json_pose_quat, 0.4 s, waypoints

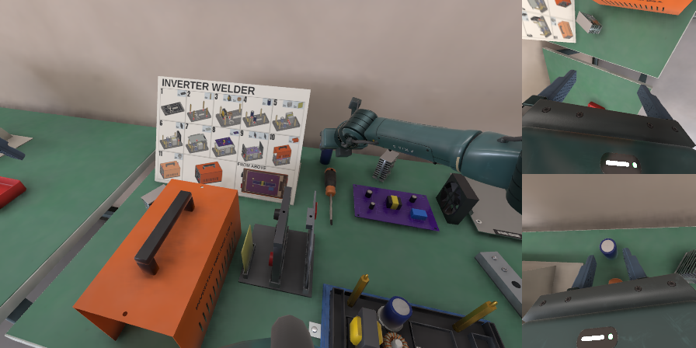R 739 -143 886, 70 7 -71, 10 -100 0, 49. L 308 407 1067, 43 -1 -90, -89 17 -42, 110. Base. Head 6 41. Camera 114 9 1298, 75 8 -65, 10 -99 0
{"right": {"position": [0.739, -0.143, 0.886], "rotation": [0.020, -0.924, -0.045, -0.379], "gripper": 0.049}, "left": {"position": [0.308, 0.407, 1.067], "rotation": [0.163, -0.627, 0.748, -0.147], "gripper": 0.110}, "base": [0.000, 0.000, 0.000], "head": [0.102, 0.709]}

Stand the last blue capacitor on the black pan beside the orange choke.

{"right": {"position": [0.774, -0.137, 0.846], "rotation": [0.022, -0.924, -0.048, -0.380]}, "left": {"position": [0.308, 0.407, 1.068]}}
